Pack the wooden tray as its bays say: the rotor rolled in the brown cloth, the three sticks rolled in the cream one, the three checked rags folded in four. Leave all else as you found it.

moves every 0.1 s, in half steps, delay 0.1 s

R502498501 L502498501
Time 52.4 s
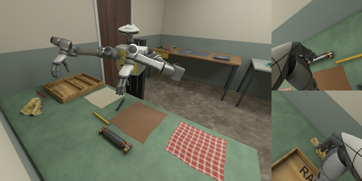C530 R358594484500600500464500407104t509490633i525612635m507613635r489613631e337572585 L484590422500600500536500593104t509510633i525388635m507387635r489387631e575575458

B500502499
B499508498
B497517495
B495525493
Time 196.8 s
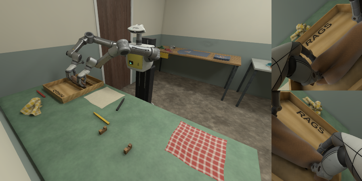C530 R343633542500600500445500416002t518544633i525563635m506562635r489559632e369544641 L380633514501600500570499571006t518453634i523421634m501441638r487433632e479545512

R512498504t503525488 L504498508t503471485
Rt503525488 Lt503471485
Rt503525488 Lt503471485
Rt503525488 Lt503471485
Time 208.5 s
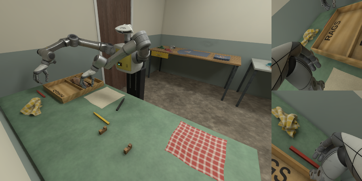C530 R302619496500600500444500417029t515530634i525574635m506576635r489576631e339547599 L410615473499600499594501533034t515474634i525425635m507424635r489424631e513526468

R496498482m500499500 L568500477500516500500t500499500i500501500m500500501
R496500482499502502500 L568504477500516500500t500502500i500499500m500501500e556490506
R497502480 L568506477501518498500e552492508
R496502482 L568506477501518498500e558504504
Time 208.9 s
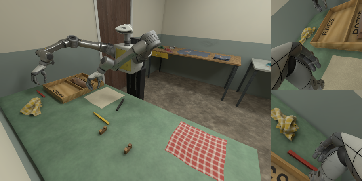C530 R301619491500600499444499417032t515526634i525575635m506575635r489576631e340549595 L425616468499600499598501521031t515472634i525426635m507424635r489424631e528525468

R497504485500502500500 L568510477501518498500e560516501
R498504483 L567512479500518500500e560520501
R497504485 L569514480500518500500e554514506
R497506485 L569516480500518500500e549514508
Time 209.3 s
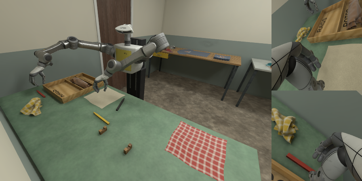C530 R300620487500600500443500418032t515526634i525575635m506575635r489576631e341552590 L439618463499600500600501508032t515473634i525425635m507425635r489424631e543528468

R497508488499502502500 L567518481501518498500e548518507
R497508488 L569518483500518497500e547516508
R499508489 L569520483500518497500
R499508492 L569520483500518497500
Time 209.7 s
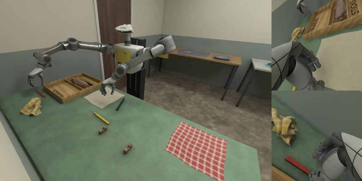C530 R299623484500600500442499418032t515526634i525575635m506575635r489576631e342554586 L454622458498600500600502494032t515473634i525425635m507425635r489424631e555532471

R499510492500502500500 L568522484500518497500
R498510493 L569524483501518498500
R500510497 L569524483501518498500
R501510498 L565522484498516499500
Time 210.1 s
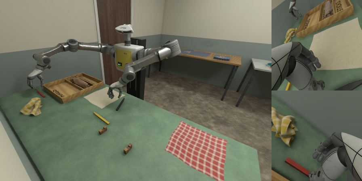C530 R298625482500600500441500419032t515526634i525575635m506575635r489576631e342557583 L468628454499600500598501481032t515473634i525425635m507425635r489424631e566538473

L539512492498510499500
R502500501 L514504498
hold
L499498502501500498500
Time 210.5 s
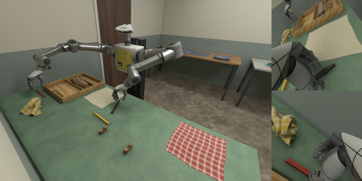C530 R298626482500600500441499419032t515526634i525575635m506575635r489576631e343558582 L475630452499600500597501475032t515473634i525425635m507425635r489424631e572541475

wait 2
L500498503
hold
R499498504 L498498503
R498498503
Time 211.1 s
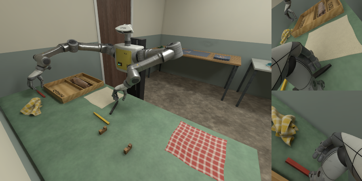C530 R298626482500600500441499419032t515526634i525575635m506575635r489576631e343558582 L475630452499600500597501475032t515473634i525425635m507425635r489424631e571541475

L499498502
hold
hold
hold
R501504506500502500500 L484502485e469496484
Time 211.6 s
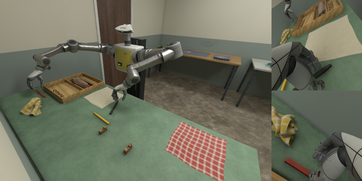C530 R298626482500600500441499419032t515526634i525575635m506575635r489576631e343558582 L475630452499600500597501475032t515473634i525425635m507425635r489424631e571541475

R500512507 L466506466498498499500
R496516505500502500500 L461510459
R498516503 L466510466500498500500
R501514506500502500500 L475508473500496500500
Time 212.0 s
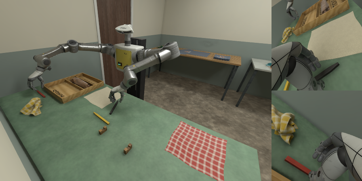C530 R297629482500600500440500420032t515526634i525575635m506575635r489576631e342559582 L469632446500600500597500476032t515473634i525425635m507425635r489424631e564541471

R502514507 L483508482
R501516506 L490510493497498500500
R500518503 L496512499
R502520501 L499514502
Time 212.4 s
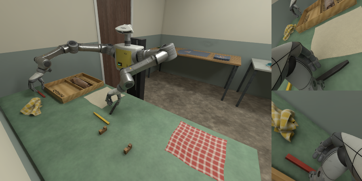C530 R297632483500600500440500420032t515526634i525575635m506575635r489576631e342561582 L465634442500600500598500478032t515473634i525425635m507425635r489424631e559543468

R503520502 L502514501
R502522504 L503516502
R500520503 L502514501e488504493
R500516503 L500512503e485502493
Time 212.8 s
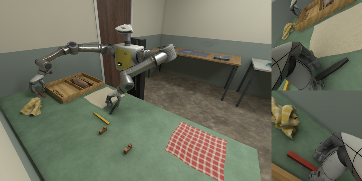C530 R297637483500600500440500420032t515526634i525575635m506575635r489576631e342563582 L465638442500600500598500478032t515473634i525425635m507425635r489424631e558544467

R502512501 L500510503
R503512502 L500510503
R503508502 L502508501
L502504501
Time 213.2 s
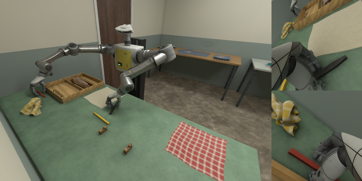C530 R297641483500600500440500420032t515526634i525575635m506575635r489576631e342566581 L465641442500600500598500478032t515473634i525425635m507425635r489424631e556545466

L500500503
R500500503
hold
Rt500502500i500499500m500499500r500499500 Lt500497500i500501500m500501500r500503500
Rt501505500i500496500m500495500r500495500 Lt500500501i500500501r500502500
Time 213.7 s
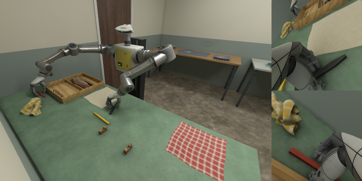C530 R297641483500600500440500420032t515526634i525575635m506575635r489576631e342566581 L465641442500600500598500478032t515473634i525425635m507425635r489424631e556545466

Lt500497500i500504500m500504500r500504500
Rt501505500i500496500m500495500r500495500 Lt501496500i500505500m500505500r500505500
Rt501505500i500496500m500495500r500495500 Lt501495500i500506500r500505500
Ri500496500m500495500r500495500 Li500505500m500505500r500505500
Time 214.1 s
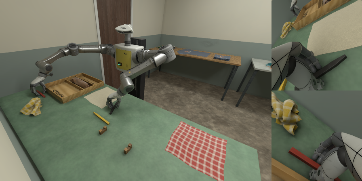C530 R297641483500600500440500420024t515530634i525570635m506569635r489570631e342566581 L465641442500600500598500478024t515469634i525429635m507430635r489430631e556545466

Rt501505500i500496500m500495500r500495500 Lt501497500i500505500m500505500r500505500
Rt501505500i500496500m500495500r500495500 Lt501496500i500506500m500505500r500505500
Rt501506500i500496500m500495500r500495500 Lt501496500i500505500m500505500r500505500
Rt501507500i500496500m500495500r500495500 Lt501496500i500506500m500505500r500505500
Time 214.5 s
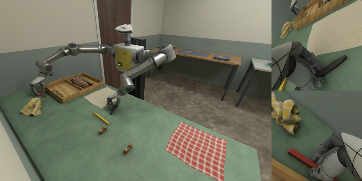C530 R297641483500600500440500420014t516534635i525565635m506563635r489563631e342566581 L465641442500600500598500478014t516465634i525436636m507435635r489436631e556545466

Rt500502499i500495500m500500499r500495500 Lt500501500i500502500m500505500r500506500
Ri500495500m500501499r500499500 Lt501492498i499505498m500501499r500502499
Rt501506499i500499500m500498500r500499500 Lt502479493i498510496m500503498r500503499
Rt502519496i499495498m500494499r500498499 Lt504468487i498515493m499506496r500504498
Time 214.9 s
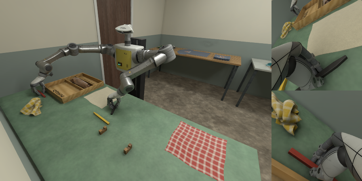C530 R297641483500600500440500420012t516533635i525561636m506562635r489560632e342566581 L465641442500600500598500478011t516465635i525439636m507439635r489440632e556545466

Rt504530490i498489495m500491497r500496498 Lt504468487i498517493
Rt504536485i497484493m499490495r500495498 Lt503469487m500508497
R502498501t504534485i497483492 L500496503t503469487m500508497
R502494501t504534485i497482492m499488494 L500492503t503469487i496517493
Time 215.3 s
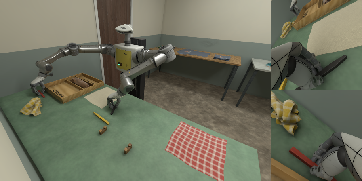C530 R297641483500600500440500420008t516537635i525562636m506561636r489560631e342566581 L465641442500600500598500478009t516463634i526439635m507439635r488440632e556545466

R502488501t504534485 L499488502t503469487
R502482504t504534485 L500486503t503469486
R502480504t504534485 L502486501t503469486
R502476504t504534485 L502486501t503470487i496518492
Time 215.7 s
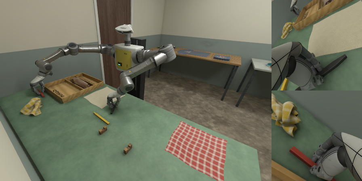C530 R297639483500600500440500420008t516537635i525562635m506561636r489559631e342565581 L465639442500600500598500478008t516463634i526438636m506439635r488440632e557544466

R502472501t504534485 L498486499t503470487
R502468501t504534485e505484494 L497484498t503470487
R502466501t503534485 L498482496t503470487
R500464503t503534485 L501484496t503470487m500508496
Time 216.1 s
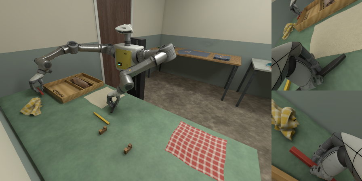C530 R297633483500600500440500420008t516537635i525562635m506561636r489559631e342561582 L464637441500600500598500478008t516463634i523438636m506439635r488440631e557543467

R502476504t503534485 L501490498t503470487
Rt503533485 Lt503470487
Rt503533485 Lt503470487
Rt503533486 Lt503470487
